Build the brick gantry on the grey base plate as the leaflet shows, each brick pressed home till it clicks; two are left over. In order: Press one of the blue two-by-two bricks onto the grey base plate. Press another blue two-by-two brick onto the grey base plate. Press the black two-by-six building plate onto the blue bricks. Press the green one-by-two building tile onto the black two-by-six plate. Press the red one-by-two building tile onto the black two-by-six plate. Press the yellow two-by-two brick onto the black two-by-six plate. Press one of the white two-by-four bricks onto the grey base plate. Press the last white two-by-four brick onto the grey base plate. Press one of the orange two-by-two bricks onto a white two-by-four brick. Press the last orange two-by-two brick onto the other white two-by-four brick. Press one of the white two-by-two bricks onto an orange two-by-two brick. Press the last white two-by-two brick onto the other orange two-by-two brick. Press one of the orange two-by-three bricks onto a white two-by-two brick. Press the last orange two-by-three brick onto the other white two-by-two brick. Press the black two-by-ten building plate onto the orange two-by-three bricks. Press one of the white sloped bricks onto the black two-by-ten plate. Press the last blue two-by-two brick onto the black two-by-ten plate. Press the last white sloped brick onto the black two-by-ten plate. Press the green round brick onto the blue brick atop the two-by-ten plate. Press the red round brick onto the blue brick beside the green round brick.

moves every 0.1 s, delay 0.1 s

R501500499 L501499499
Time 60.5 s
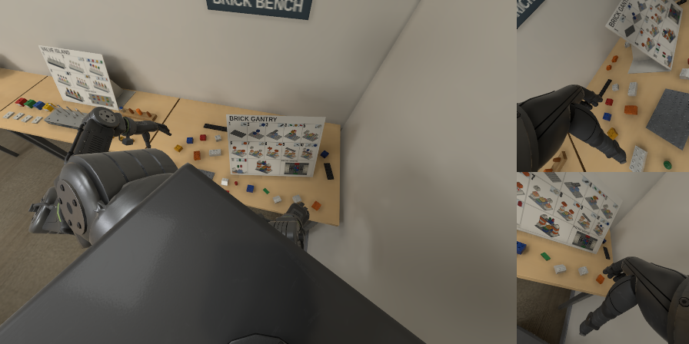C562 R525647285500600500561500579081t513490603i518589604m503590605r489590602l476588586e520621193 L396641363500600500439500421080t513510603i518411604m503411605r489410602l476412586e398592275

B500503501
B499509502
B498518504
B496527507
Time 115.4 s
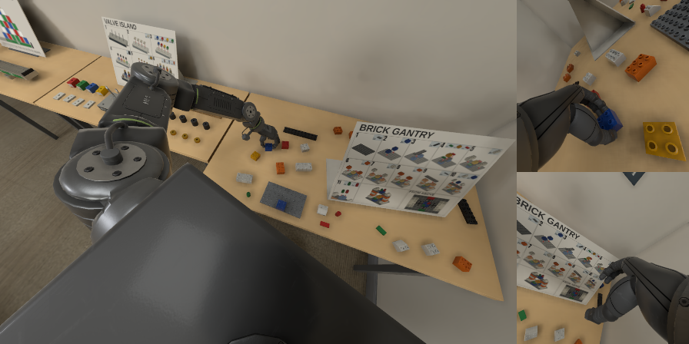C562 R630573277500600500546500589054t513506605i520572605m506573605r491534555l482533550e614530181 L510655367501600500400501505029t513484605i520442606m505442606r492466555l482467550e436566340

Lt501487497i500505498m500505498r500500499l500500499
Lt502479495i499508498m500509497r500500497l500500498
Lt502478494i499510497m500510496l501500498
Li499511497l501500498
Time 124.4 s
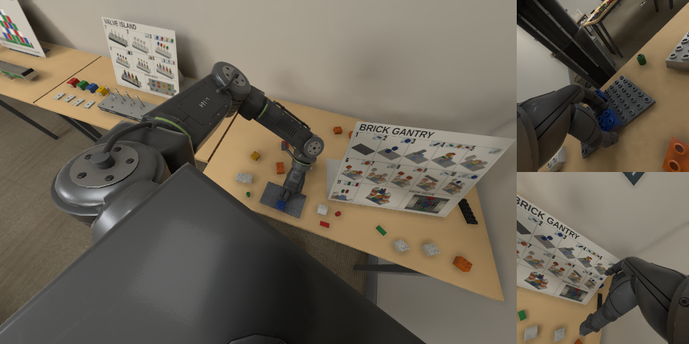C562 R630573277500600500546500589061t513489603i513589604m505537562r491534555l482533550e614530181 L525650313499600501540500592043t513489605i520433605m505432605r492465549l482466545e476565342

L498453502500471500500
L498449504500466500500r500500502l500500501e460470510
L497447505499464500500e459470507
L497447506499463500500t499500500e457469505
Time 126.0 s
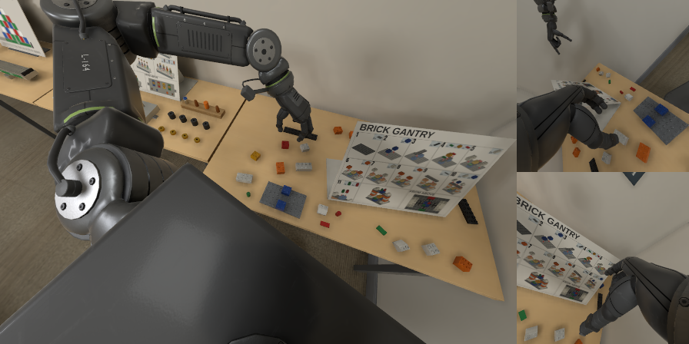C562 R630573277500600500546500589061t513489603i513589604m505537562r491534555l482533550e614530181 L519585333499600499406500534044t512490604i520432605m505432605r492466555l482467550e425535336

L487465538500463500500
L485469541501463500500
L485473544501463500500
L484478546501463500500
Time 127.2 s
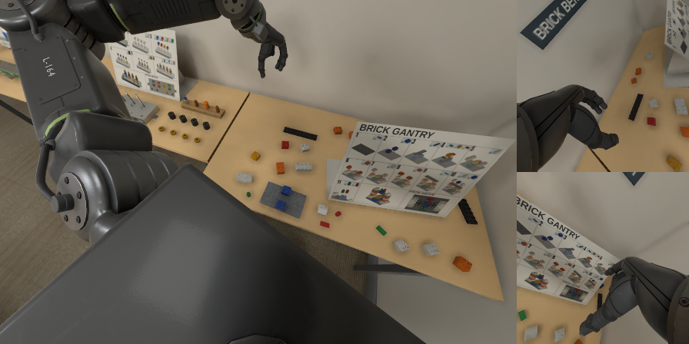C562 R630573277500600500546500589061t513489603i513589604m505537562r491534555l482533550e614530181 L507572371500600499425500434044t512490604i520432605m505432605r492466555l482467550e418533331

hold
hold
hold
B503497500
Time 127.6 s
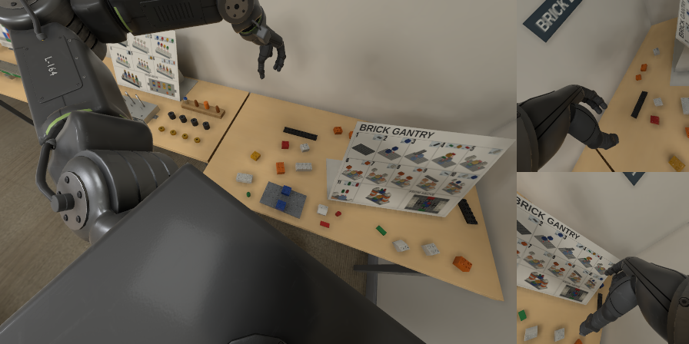C562 R630573277500600500546500589061t513489603i513589604m505537562r491534555l482533550e614530181 L507573371500600500426500433044t512490604i520432605m505432605r492466555l482467550e418533331

B510487500
B520475500
B529465499
B533460499
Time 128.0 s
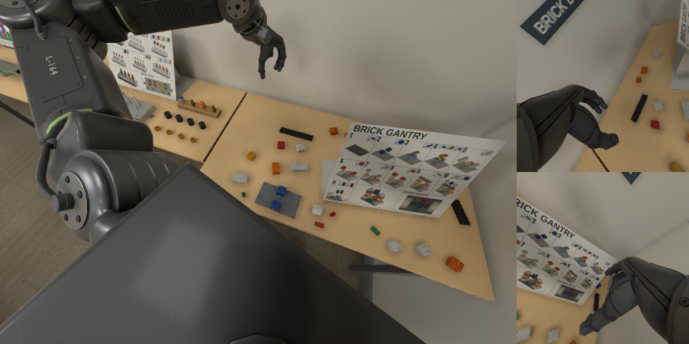C562 R631572277501600500546500589061t513489603i513589604m505537562r491534555l482533550e617530181 L508573371500600500426500433044t512490604i520432605m505432605r492466555l482467550e421532332

B532460499
B526467500
B517479500
hold
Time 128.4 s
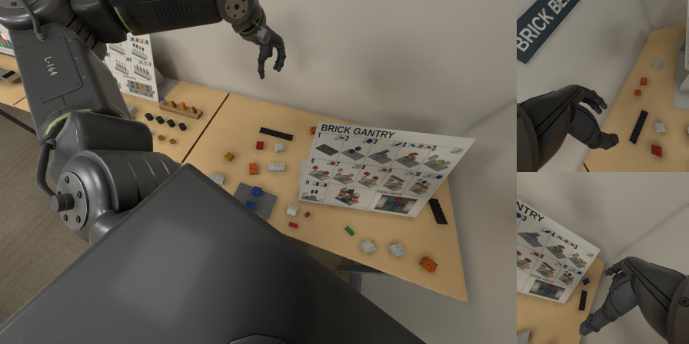C562 R629574277499600500546500589061t513489603i513589604m505537562r491534555l482533550e611530181 L506573371499600500426499433044t512490604i520432605m505432605r492466555l482467550e414533331

hold
hold
hold
L505500500500500500500
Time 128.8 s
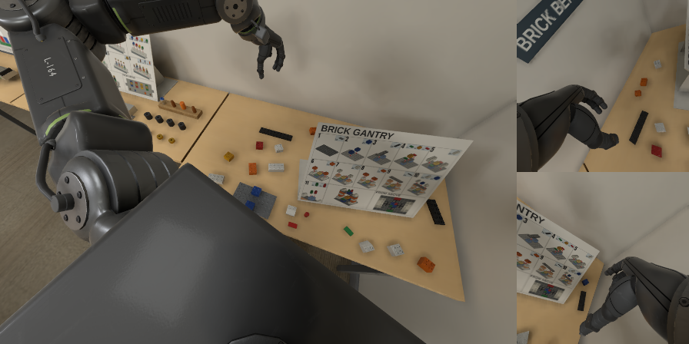C562 R630572277501600500546500589061t513489603i513589604m505537562r491534555l482533550e616530181 L507573371500600500426500433044t512490604i520432605m505432605r492466555l482467550e419533331

L504500499
hold
hold
hold
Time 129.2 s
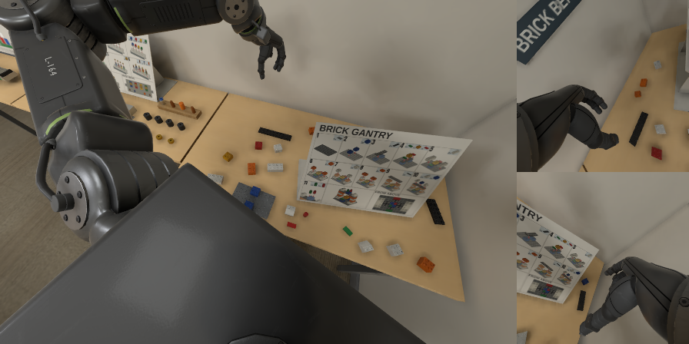C562 R630573277500600500546500589061t513489603i513589604m505537562r491534555l482533550e614530181 L507573371500600500426500433044t512490604i520432605m505432605r492466555l482467550e418533331

hold
hold
R509494502500504501500t500504501i500499500
R518490505501509502500t500510500i499494502e503498511
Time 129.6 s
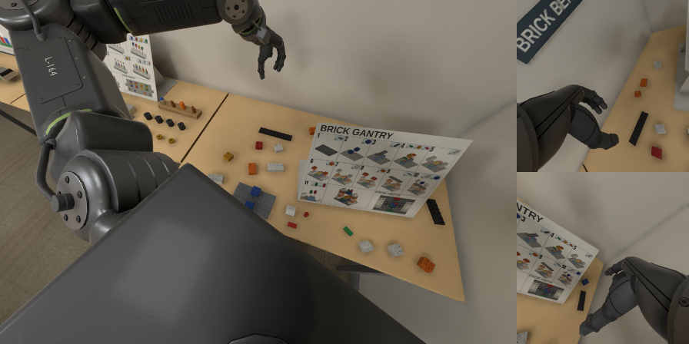C562 R630573278500600500547500588060t513490603i513589604m505537562r491534555l482533550e614530181 L507573371500600500426500433044t512490604i520432605m505432605r492466555l482467550e418533331

R533497511502515504500t500514495i499489497
R545511515502519505500t500514489i500485490
R550530517503523505500t500511488i500488488e509508530
R549545516503525505500t500505492i501491489
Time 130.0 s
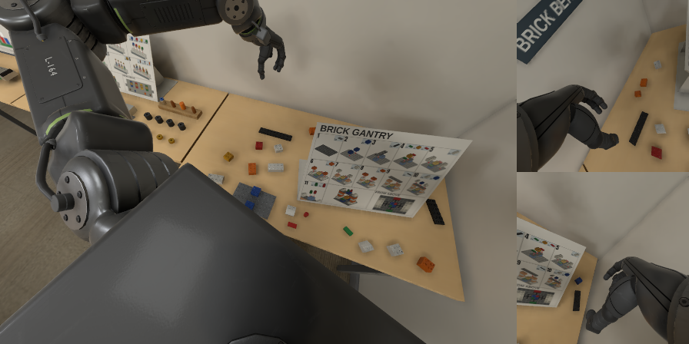C562 R645577283494600502565502576033t513508593i513571595m505537562r491534555l482533550e616530188 L507573371500600500426500433044t512490604i520432605m505432605r492466555l482467550e418533331

R542557513504526505500t500504496i500497495
R535563510505526504500t500501499i500501500
R528567507505526504500t500504499i500497499m500500499
R522569506506525503500t500500499i500498499m500500501
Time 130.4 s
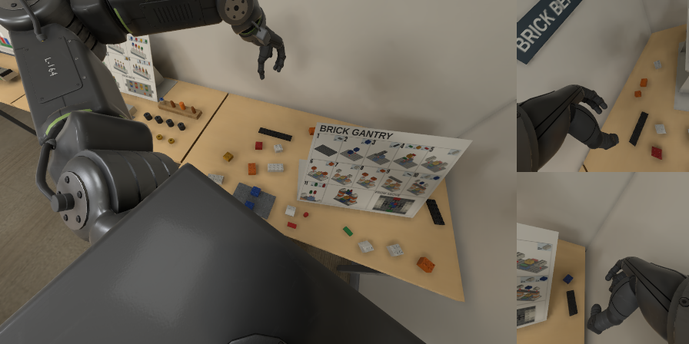C562 R655594287489599508582504557030t513510591i513569593m505537562r491534555l482533550e619536198 L507573371500600500426500433044t512490604i520432605m505432605r492466555l482467550e418533331

R518571505506525503500t500502500i501496498m501500500
R514573503506526503500t500500499i500501500m500500501
R511574502506526503500i500501500
R508574501507526503500
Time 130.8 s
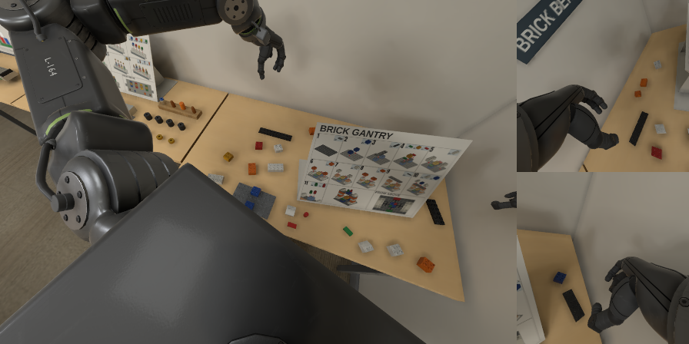C562 R661617288489598517595505531028t513512590i513567591m505537563r491534555l482533550e620545206 L507573371500600500426500433044t512490604i520432605m505432605r492466555l482467550e418533331

R506574500507526502500
R503573499507525501500
R501566499506523501500e492540530
R500557498505519500500e491535528
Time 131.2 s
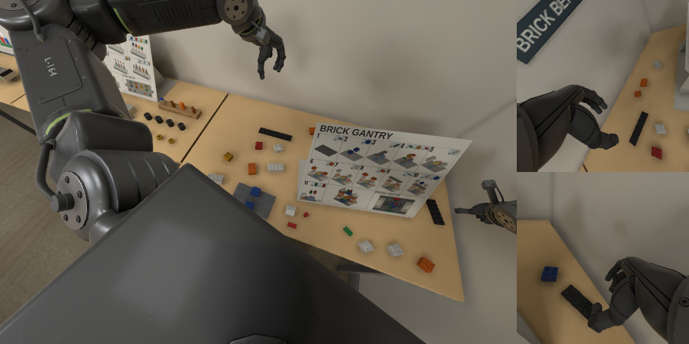C562 R663643289493596528600507501028t513512590i513567591m505537563r491534555l482533550e618558215 L507573371500600500426500433044t512490604i520432605m505432605r492466555l482467550e418533331

R499541499504513500500
R499528499502508499500
R499515499
hold
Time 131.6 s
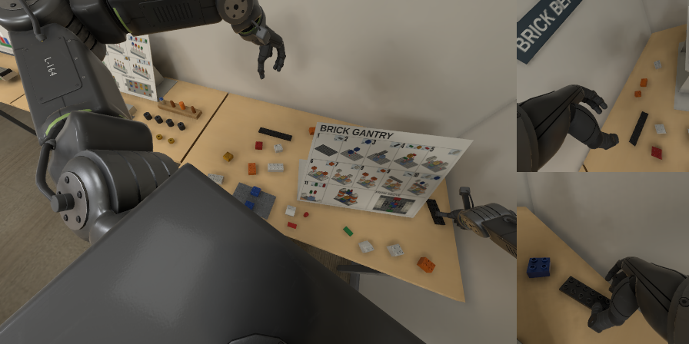C562 R663652289496595531599507492028t513512590i513567591m505537563r491534555l482533550e616565221 L507573371500600500426500433044t512490604i520432605m505432605r492466555l482467550e418533331

hold
R499500499
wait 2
R498505501501501500500
R496511504501502500500
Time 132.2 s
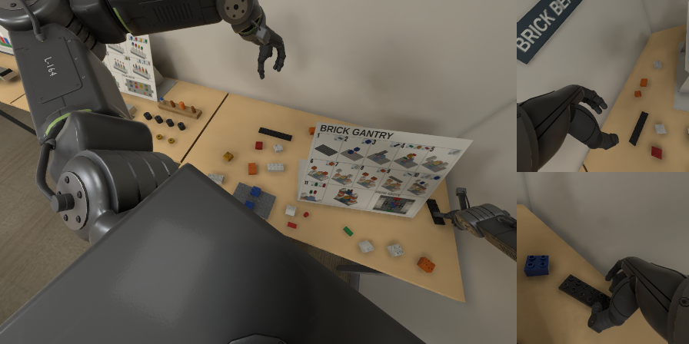C562 R663653289496595531599507492028t513512590i513567591m505537563r491534555l482533550e616566221 L507573371500600500426500433044t512490604i520432605m505432605r492466555l482467550e418533331

R496516504
R497517502
R499514500
R499510499
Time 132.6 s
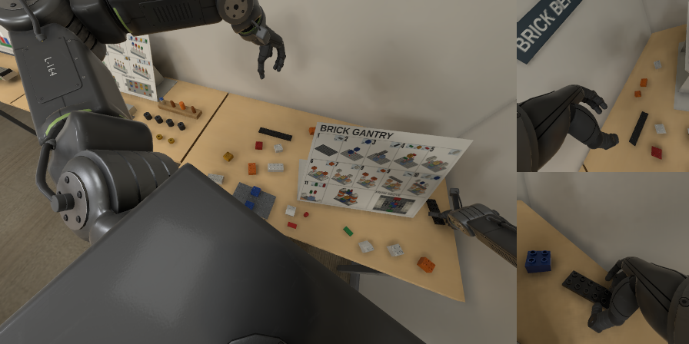C562 R662658290496595532599507490028t513512590i513567591m505537563r491534555l482533550e614570224 L507573371500600500426500433044t512490604i520432605m505432605r492466555l482467550e418533331

R499506499
R499504499
hold
hold
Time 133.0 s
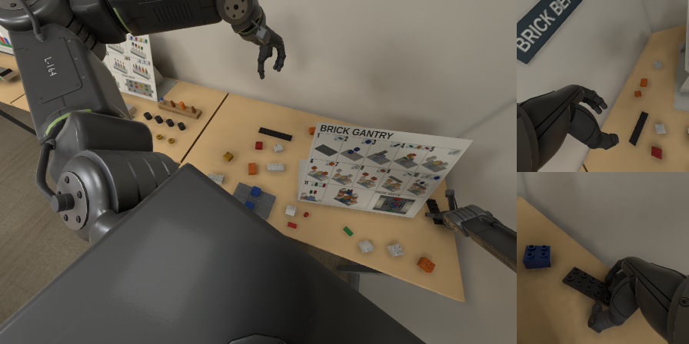C562 R662660291497595532599506490028t513512590i513567590m505537563r491534555l482533550e614571225 L507573371500600500426500433044t512490604i520432605m505432605r492466555l482467550e418533331

hold
Rt501504500i500496501
hold
hold
Rt500503500i500496501
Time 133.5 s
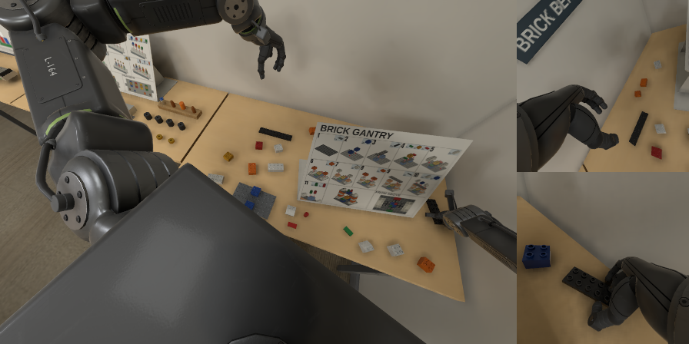C562 R662660291497595532599506490023t514515590i514564590m505537563r491534555l482533550e614571225 L507573371500600500426500433044t512490604i520432605m505432605r492466555l482467550e418533331

Ri500496501
Ri500496501
Rt500502500i500496501
Rt500497500i500496501
